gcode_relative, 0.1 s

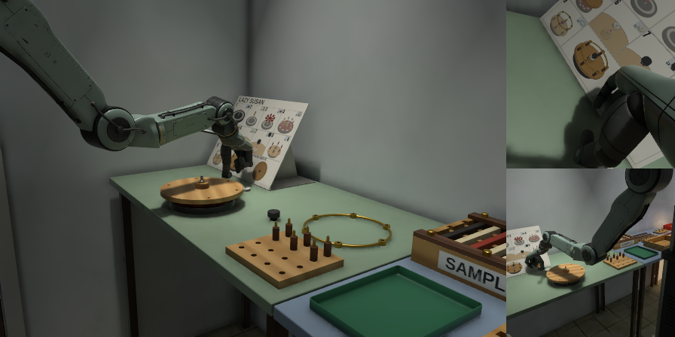R 771 161 29, 3 1 -100, 89 45 3, 26, tips 22 25 129, 22 88 130, 8 53 90, -13 49 80. Base. Camera -20 -947 380, 60 77 -23, 79 -62 1

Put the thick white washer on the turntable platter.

G91 G1 X-1.3 Y-15.4 Z3.8 A0.0 B-0.1 C2.9 S25.7
